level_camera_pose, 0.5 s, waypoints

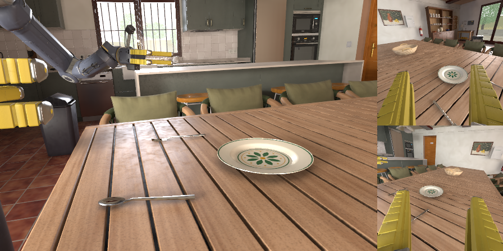R -150 19 234, 75 4 65, 65 2 -76, 110. L -87 3 865, 89 8 -45, -44 -5 -89, 110. Camera 283, -1 27 96, 100 4 0
R463505308575504565565502424110 L478501466589508455456495411110

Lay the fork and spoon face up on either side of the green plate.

R464513324592483536539519410102 L478505465587527459461487409110
